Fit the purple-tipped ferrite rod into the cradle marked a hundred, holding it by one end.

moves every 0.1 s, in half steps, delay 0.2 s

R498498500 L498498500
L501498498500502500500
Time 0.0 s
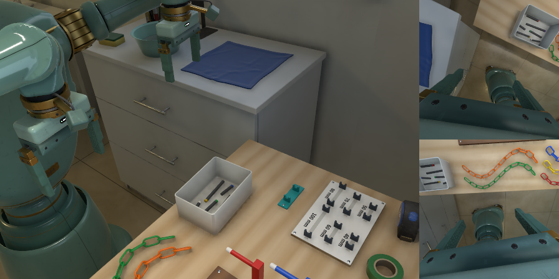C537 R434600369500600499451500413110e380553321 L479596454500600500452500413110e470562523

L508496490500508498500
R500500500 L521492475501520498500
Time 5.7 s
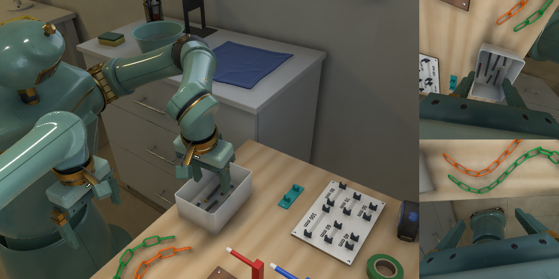C537 R434635369501600499451500413110e391588311 L494633390509598514417500555062e483586454

L494514491
L494518493498500499500
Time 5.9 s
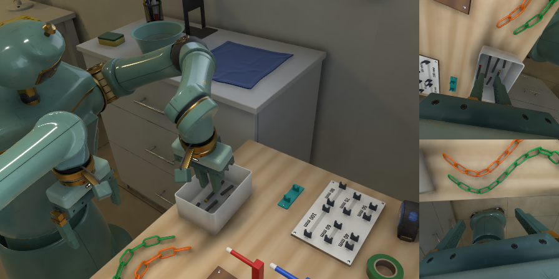C537 R434635369501600499451500413110e391588311 L493633389509598515416500554022e482586452

L497524497
L498532500
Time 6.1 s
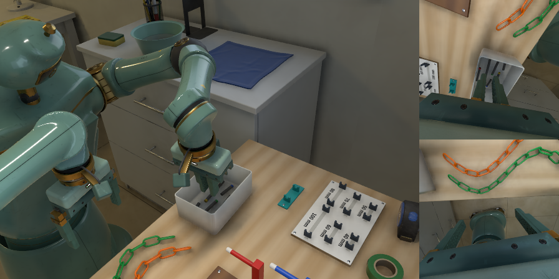C537 R434635369501600499451500413110e391588311 L492635388509598515416500555014e482587451

L498540500
L498546500
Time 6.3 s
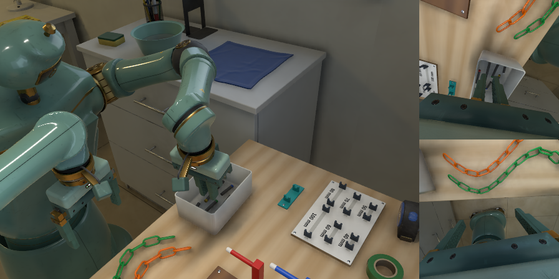C537 R434635369501600499451500413110e391588311 L492638387510599514416501555014e483589451

L498548500
L498548500
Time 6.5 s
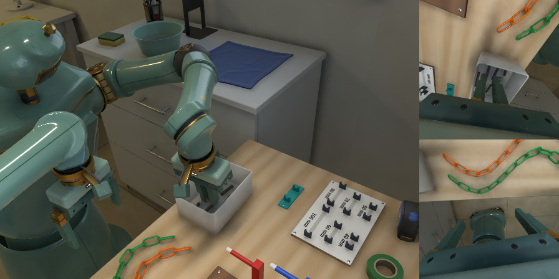C537 R434635369501600499451500413110e391588311 L492642387510599514416501555014e484592451

L500542500
L500534502
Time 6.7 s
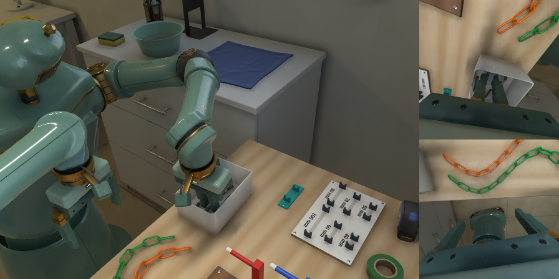C537 R434635369501600499451500413110e391588311 L492648387510599514416501555014e485595451

L499522502
L498512500
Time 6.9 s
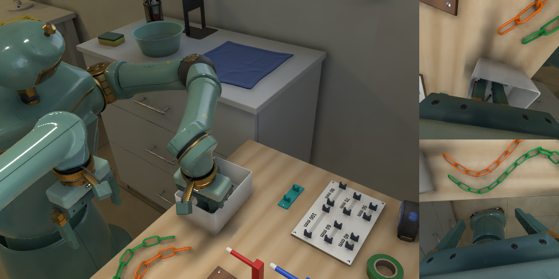C537 R434635369501600499451500413110e391588311 L492653387510599514416501555014e486598451

hold
hold
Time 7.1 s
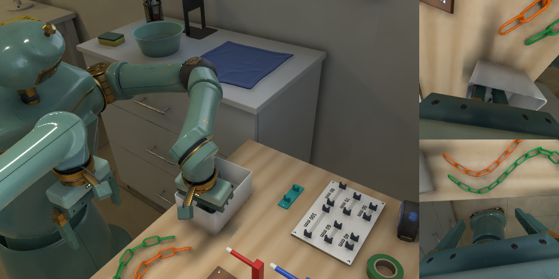C537 R434635369501600499451500413110e391588311 L492655387510599514416501555014e486600451

L500500502500500500486
hold
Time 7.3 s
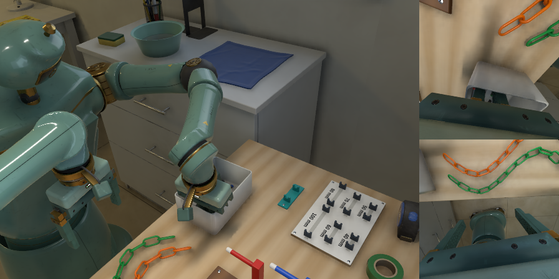C537 R434635369501600499451500413110e391588311 L492656387510599514416501555014e486600451

hold
L498498500
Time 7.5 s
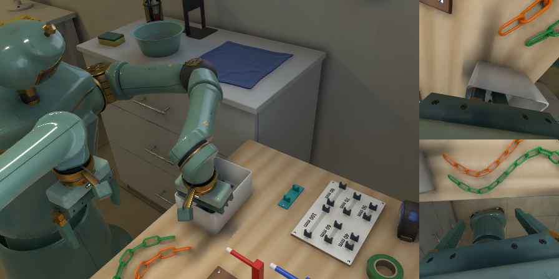C537 R434635369501600499451500413110e391588311 L492656387510599514416501555007e487600451

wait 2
L500486500
L500472500
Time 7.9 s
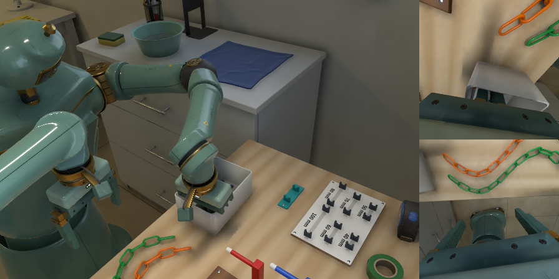C537 R434635369501600499451500413110e391588311 L492656387510599514416501555006e487600451

L498456500
L500444500
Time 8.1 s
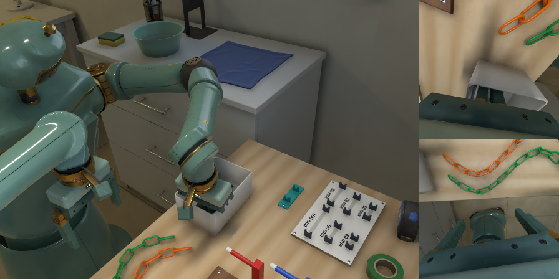C537 R434635369500600499451500413110e391588311 L492654387510599514416501555007e486600451

L506438499500500498500
L516438496497500497500
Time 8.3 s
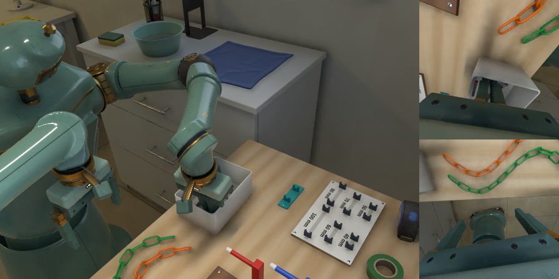C537 R434635369501600499451500413110e391588311 L492649387510599514416501555007e486597451

L531444493494502493500
L549452489493504489500
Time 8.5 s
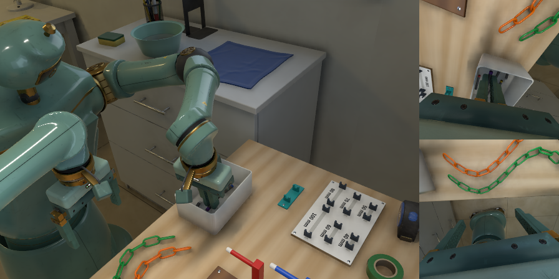C537 R434635369501600499451500413110e391588311 L493643387511599513416502555007e485593451

L564468485491504488500
L575482480490506486500
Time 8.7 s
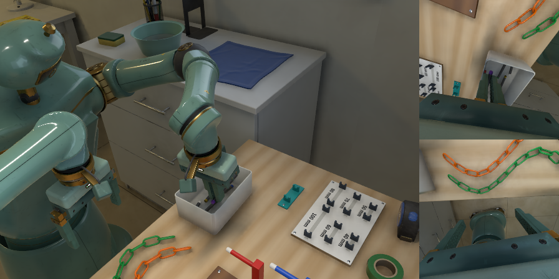C537 R434635369501600499451500413110e391588311 L498637386513599511417505555007e484590451

L585494478490506486500
L591500476489504486500
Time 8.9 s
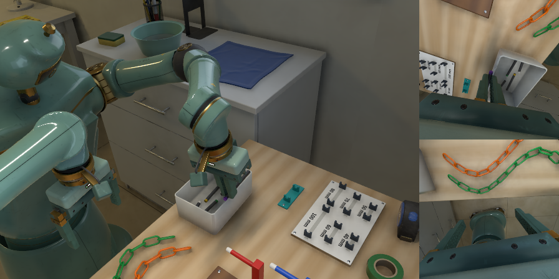C537 R434635369501600499451500413110e391588311 L505634384518598508418510556007e483590450

L593512476488504484500
L593524478488504484500
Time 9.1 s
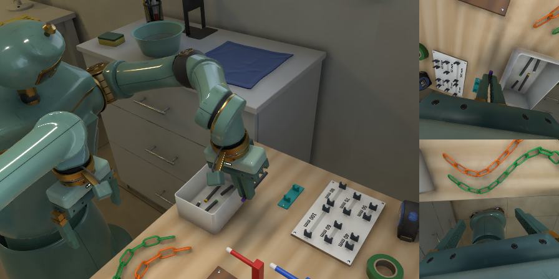C537 R434635369501600499451500413110e391588311 L514634382522597504420515558007e483593448

L587538477488504484500
L579544479488506484500
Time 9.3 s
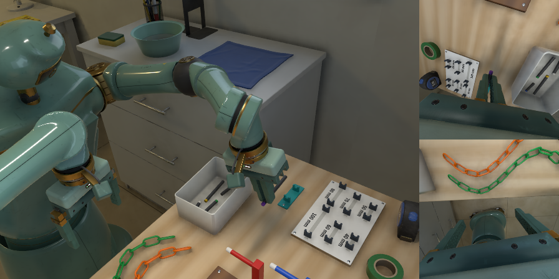C537 R434635369501600499451500413110e391588311 L524635380527596500422522558007e483596445

L568544482490506486500
L554538485491504488500
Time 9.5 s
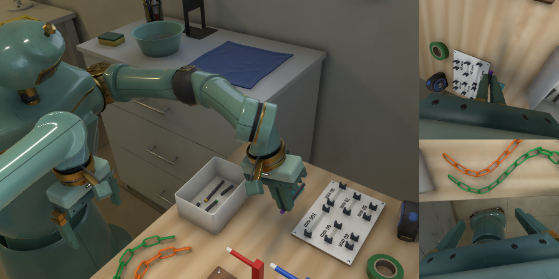C537 R434635369501600499451500413110e391588311 L534640378531595496424527558007e482600442

L535528490494502491500
L519518495496500493500
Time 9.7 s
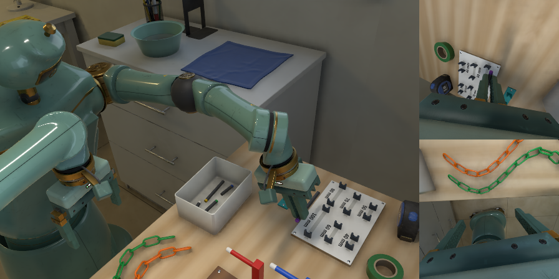C537 R434635369501600499451500413110e391588311 L540644376535593493426532559007e481604439

L508508498
hold
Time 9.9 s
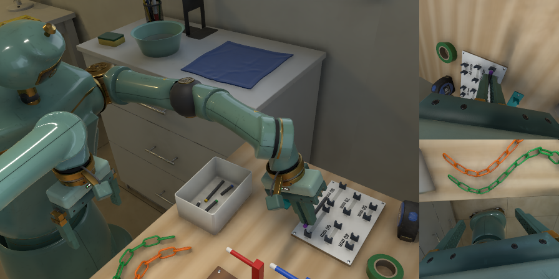C537 R434635369501600499451500413110e391588311 L544647375537592491427535559007e480606437

L500498500
hold
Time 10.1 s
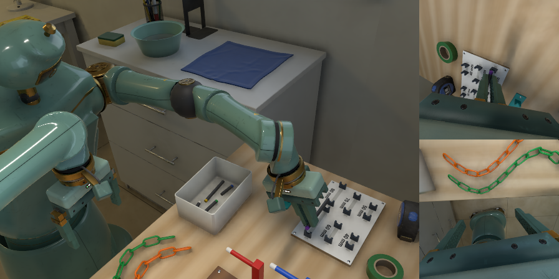C537 R434635369501600499451500413110e391588311 L544648375539592491428536559007e480607438

hold
hold
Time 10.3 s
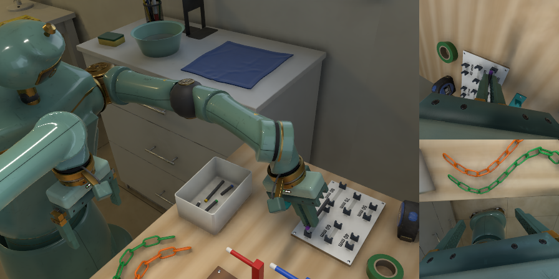C537 R434635369501600499451500413110e391588311 L544648375539592491428536559007e480607437

L500506500
L500512502
L500514502502500500500
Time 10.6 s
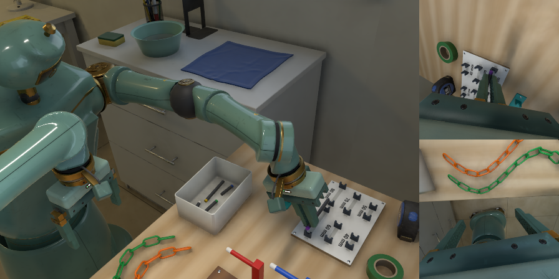C537 R434635369501600499451500413110e391588311 L544648375539592491428536559007e480607437

L500514502
L500512500
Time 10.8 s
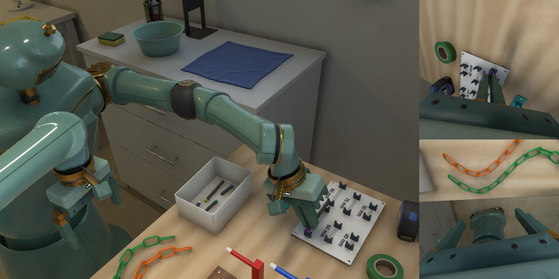C537 R434635369501600499451500413110e391588311 L545650375539592491428536559007e480608437

L499508502
L500508500
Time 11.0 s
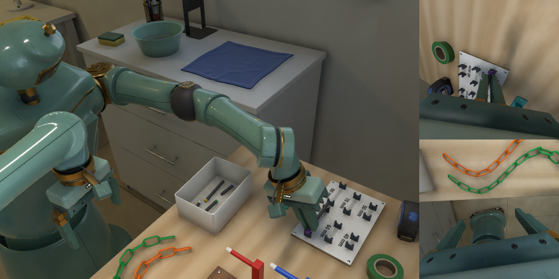C537 R434635369501600499451500413110e391588311 L545652375539592492428536559007e480609437

hold
L500502500
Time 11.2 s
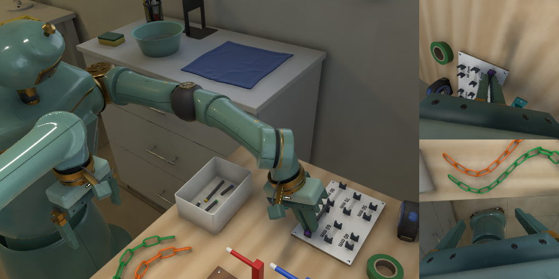C537 R434635369501600499451500413110e391588311 L545652375539592492428536559007e480609437

hold
hold
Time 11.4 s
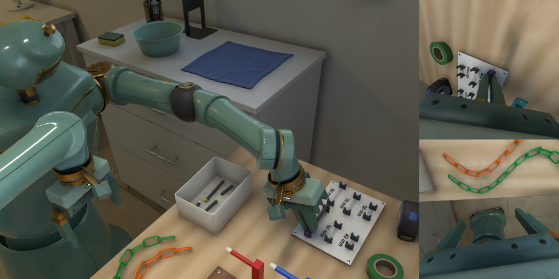C537 R434635369501600499451500413110e391588311 L545652375539592492428536559006e480609437

L500502500500500500513
hold
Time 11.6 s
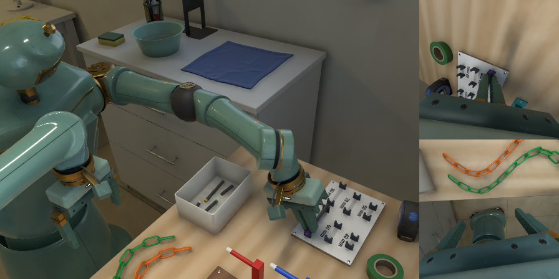C537 R434635369501600499451500413110e391588311 L545652375539592492428536559006e480609437

hold
hold
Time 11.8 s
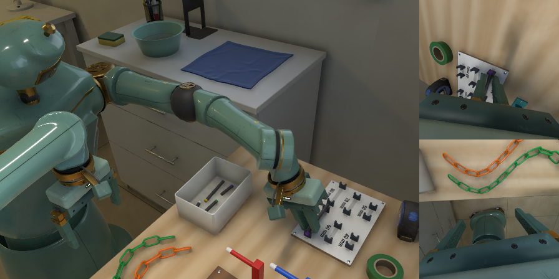C537 R434635369501600499451500413110e391588311 L545653375539592492428536559020e480609437

L497490503
L495480503
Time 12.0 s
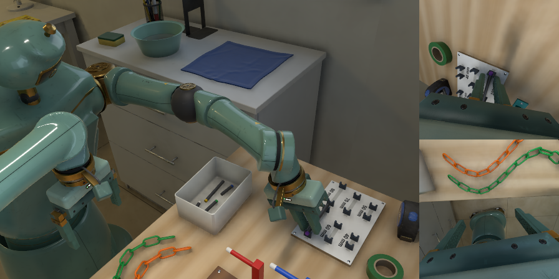C537 R434635369501600499451500413110e391588311 L545653375539592492428536559019e480610437

L493462504
L486444503
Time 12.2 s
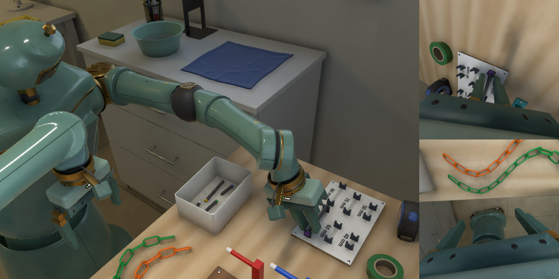C537 R434635369501600499451500413110e391588311 L545652375539592492428536559019e480609438

L477432507500500500540e504460518
L468422512
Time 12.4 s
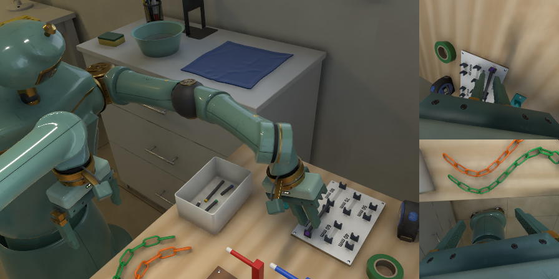C537 R434635369501600499451500413110e391588311 L544648375539592492428536559019e481608438

L461422516502500500540
L454432515502500500540
